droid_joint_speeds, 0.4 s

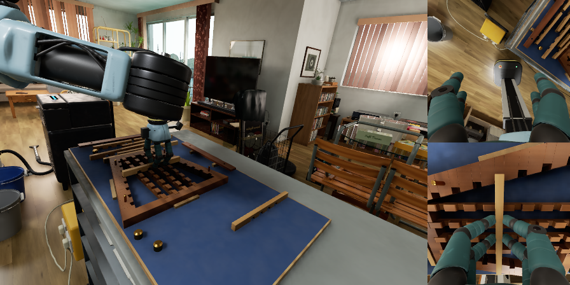R joints 41 79 -56 115 -104 82 -23, 396 -356 54, -1 -1 -100, -53 -85 1, 6, tips 19 -10 130, 19 12 131, -19 11 131, -19 -11 131. L joints 119 47 -93 115 -65 98 -20, 385 144 308, 0 0 -100, 0 -100 0, 112, tips 19 66 131, 19 -66 131, -19 -66 131, -19 66 131. Torso joints 748. Base. Camera -172 -666 372, 91 21 -35, 25 -97 8

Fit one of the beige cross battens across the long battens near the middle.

[-0.03, -0.02, -0.02, -0.03, -0.03, -0.04, -0.01, 1.00, 0.000, 0.000, 0.000, 0.000, 0.000, 0.000, 0.000, 0.000, 0.000, 0.000, 0.000, 0.000, 0.00, 0.00, 0.00, 0.00, 0.00, 0.00, 0.00, 0.00, 0.000, 0.000, 0.000, 0.000, 0.000, 0.000, 0.000, 0.000, 0.000, 0.000, 0.000, 0.000, 0.000, 0.000, 0.000, 0.000]
